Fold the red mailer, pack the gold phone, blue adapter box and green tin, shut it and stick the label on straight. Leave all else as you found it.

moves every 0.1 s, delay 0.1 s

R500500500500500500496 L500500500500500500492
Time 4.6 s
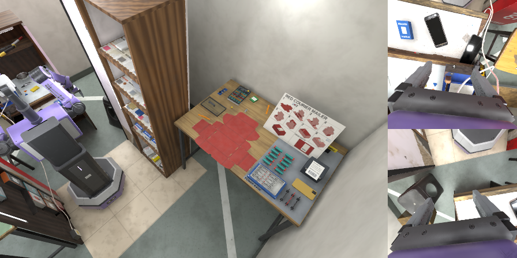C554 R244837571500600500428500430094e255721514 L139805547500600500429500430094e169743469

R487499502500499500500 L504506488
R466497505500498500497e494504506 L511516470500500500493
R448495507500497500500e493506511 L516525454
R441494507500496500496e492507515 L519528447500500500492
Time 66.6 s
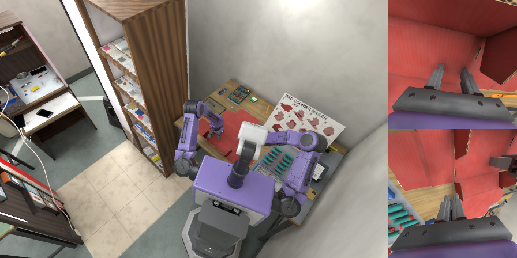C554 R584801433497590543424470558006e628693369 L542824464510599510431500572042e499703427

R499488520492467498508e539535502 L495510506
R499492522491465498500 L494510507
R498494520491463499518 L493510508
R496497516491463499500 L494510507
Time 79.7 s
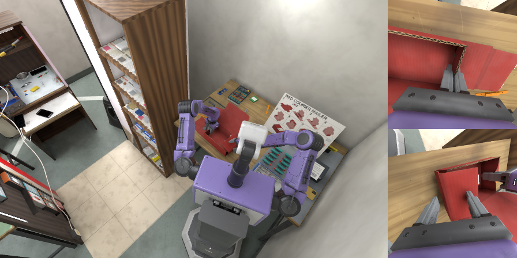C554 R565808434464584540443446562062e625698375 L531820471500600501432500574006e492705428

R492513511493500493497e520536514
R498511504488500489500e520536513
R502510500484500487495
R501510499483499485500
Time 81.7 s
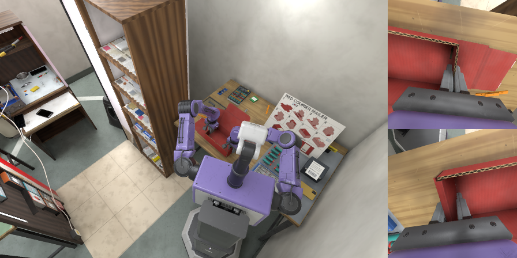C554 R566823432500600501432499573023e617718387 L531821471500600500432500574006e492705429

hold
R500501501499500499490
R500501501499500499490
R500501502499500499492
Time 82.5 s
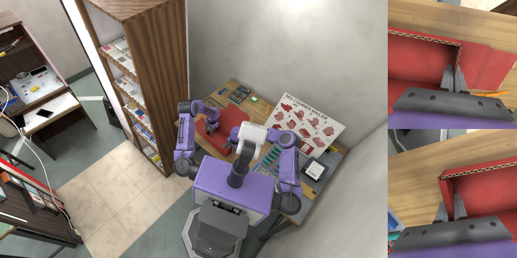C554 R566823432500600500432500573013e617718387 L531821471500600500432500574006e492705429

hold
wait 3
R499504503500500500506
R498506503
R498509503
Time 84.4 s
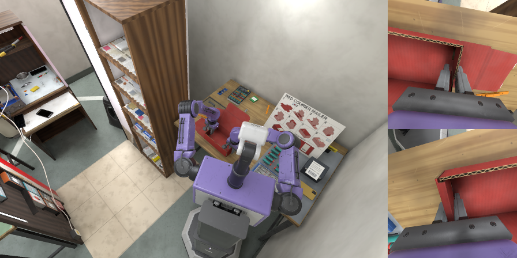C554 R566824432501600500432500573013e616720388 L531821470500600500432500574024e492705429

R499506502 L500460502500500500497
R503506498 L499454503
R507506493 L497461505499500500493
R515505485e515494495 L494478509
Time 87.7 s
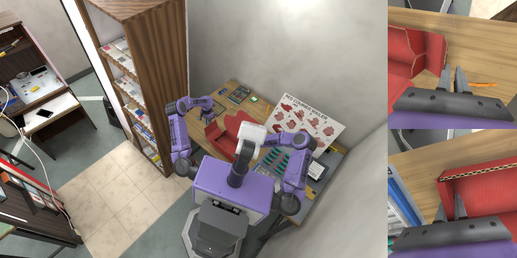C554 R581824416499600502432498573013e629710380 L527804475513598487433518572014e477704427

L514483486496500496500
R500506501499500500500 L514486486495500496522
L515490486494500495500
L516495485492500494508
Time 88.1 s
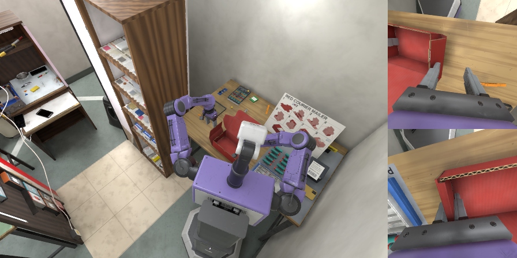C554 R581825416501600501432500573013e628710381 L532798469518597482434525571058e475701425

L518502482490500491500
L520507480487500488500
L522514478486500487500
L521519479486500487500
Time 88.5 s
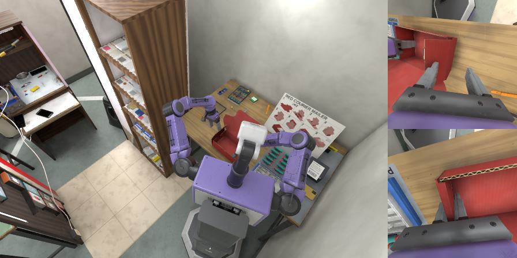C554 R581825416501600501432500573013e628711381 L539798462529591470438542566066e473704427

L519522481
L517522484496500496500
L516521485
L515519486501500501496
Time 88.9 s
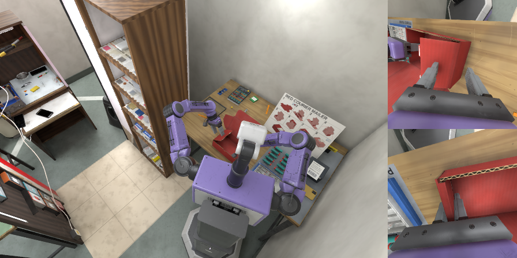C554 R581825416501600500432500573013e628710381 L545805455537584461443554562066e473712430

L512516489505500505500
L508514494509500509494
L504511498513500512500
L501510501515500514494
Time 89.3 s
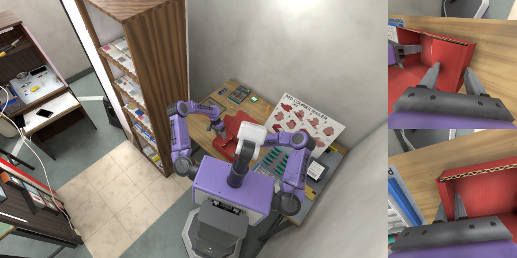C554 R580825416501600500432500573013e628711381 L549811451530590468439543566060e481708430

L500510502516500515500e536474489
L500511502516500515494e541476487
L499513503516500515500e545480485
L499515502515500514494
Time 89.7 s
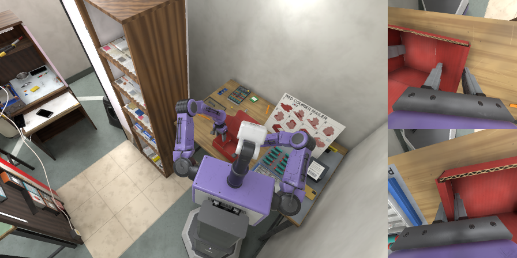C554 R581825416501600500432500573013e628711381 L548814451514598486433520572048e491701427

R500506501500500501500 L498518504512500511500
L499521503507500507497
L499521502503500504500
L500518501
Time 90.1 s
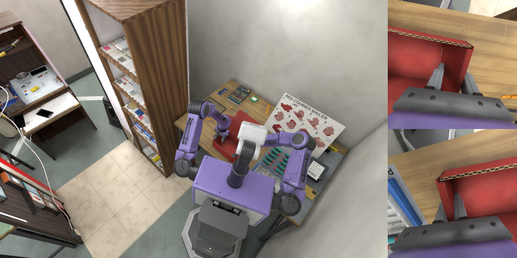C554 R581825416500600501432500573013e628711381 L547819452501600500432501573040e506697422

L497511505
L494506508
L493503508
hold
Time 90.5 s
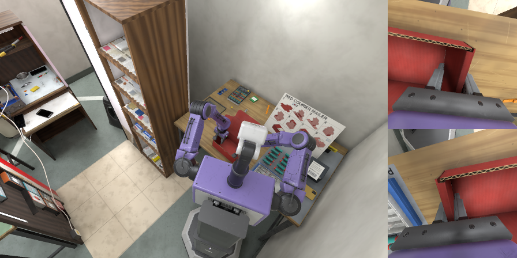C554 R581825416500600501432500573013e628710381 L546823454500600500432500573040e508700423

hold
R501506501 L499500503500500500480
hold
hold
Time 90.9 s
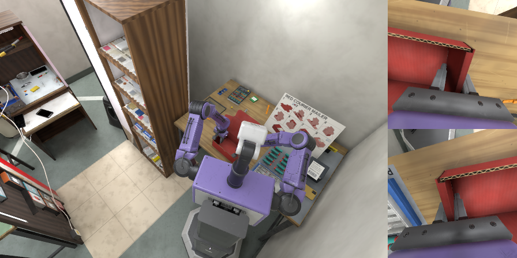C554 R580825416500600501432500574013e628711381 L546822454501600500432501573024e507700423

L500502502501500501500
hold
L500501502501500501490
L500501502501500501490
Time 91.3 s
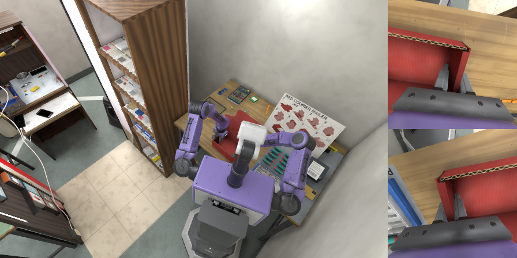C554 R580825416500600501432500574013e628710381 L545822455501600500432501573016e506700423

L501502500501500501492
L502502500500500501492
L502502500500500500494
L502502500500500500494
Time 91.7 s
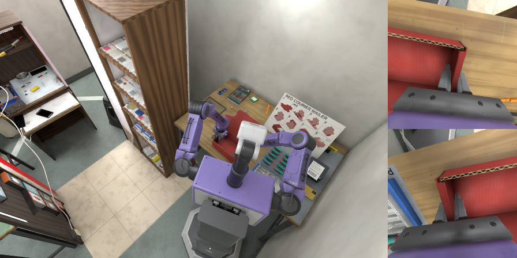C554 R580825416500600501432500573013e628710381 L545822455500600501432500573013e507700423

L502502500500500500494
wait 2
L503505499499500500506
L503509499
L503513499
L503516499
hold
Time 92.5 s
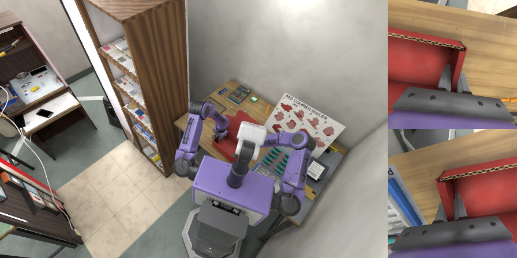C554 R580825416500600501432500573013e628711381 L545822455500600501432500573013e507700423

L502516499499500500506
L502514499499500500506
hold
hold
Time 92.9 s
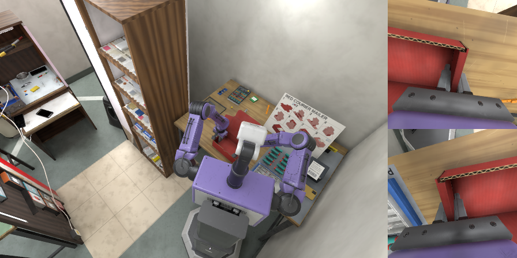C554 R580825416500600501432500574013e628711381 L545824455500600501432499573014e508701424

hold
hold
hold
R501502501 L502504499499500500490
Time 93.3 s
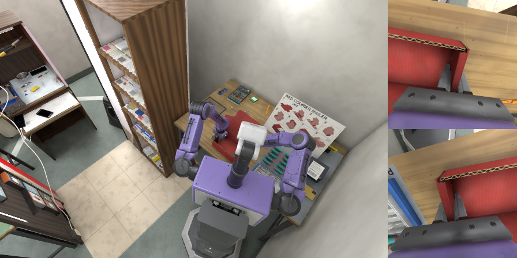C554 R580825416500600501432500574013e628711381 L545824455501600501432499573014e508701424

R502498500 L503499497
R510498491 L512498488
R518498482e515492490 L520499480
R516500482 L518501480
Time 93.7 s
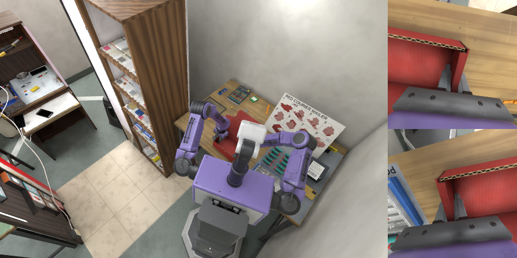C554 R583824415500600500432500573013e629710380 L547824454500600501432500573013e508700423

R509502490500500500512 L510502487499500500512
R502500498 L503501496
R499494502 L500495501
R499478501 L499478502
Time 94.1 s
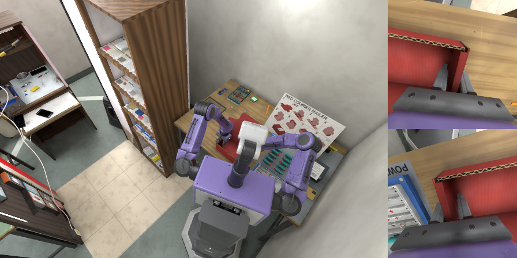C554 R586824411500600500432500573025e632708377 L551824449500600500432500573025e512700421

R500462500e509479483 L500461499
R501450499e512475478 L501450498
R500450499e511477478 L501451497
R498467500 L501467499
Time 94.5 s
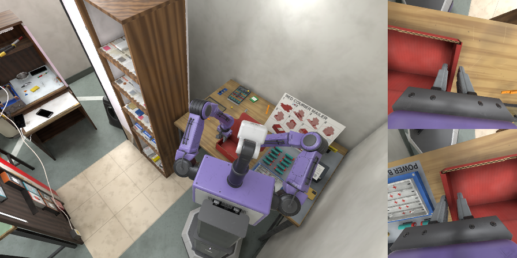C554 R586810411500600501432500573025e635702373 L551810449501600500432500573025e508693418

R497486502499500500475 L501486499500500500475
R498501503 L502501499
R499506503 L502506499
R500508501 L501507499
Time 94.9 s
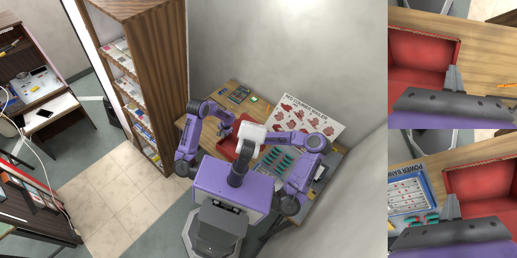C554 R585805412500600500432500573000e636698369 L551805449501600500432500573000e505688414

R500507500 L500507499
R500507499 L500507500
R500509499 L500508500
R500511499 L500511500
